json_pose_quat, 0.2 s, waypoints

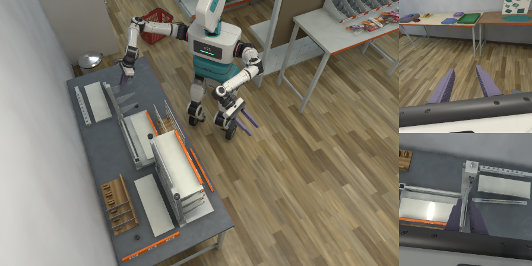R 600 -382 368, 34 -28 -90, -64 -77 0, 18. L 639 482 482, 21 86 -47, 97 -24 0, 54. Base. Camera 1486 590 1709, -49 -24 -84, -43 90 -1
{"right": {"position": [0.600, -0.382, 0.368], "rotation": [0.076, 0.917, -0.330, 0.211], "gripper": 0.018}, "left": {"position": [0.639, 0.482, 0.482], "rotation": [0.318, -0.674, -0.530, -0.405], "gripper": 0.054}, "base": [0.000, 0.000, 0.000]}

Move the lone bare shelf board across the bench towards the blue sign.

{"right": {"position": [0.595, -0.376, 0.384], "rotation": [0.076, 0.917, -0.331, 0.210]}, "left": {"rotation": [0.317, -0.675, -0.529, -0.406]}}
